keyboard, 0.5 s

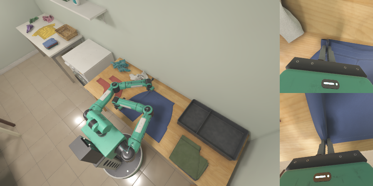R -352 1400 669, -1 100 0, 75 1 -66, 8. L 19 1398 913, 12 99 13, 75 0 -66, 7. Base. Camera 1415, -7 84 53, 100 8 0

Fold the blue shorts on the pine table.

R> d4 r16 s3 x2 L> d2 r9 s2
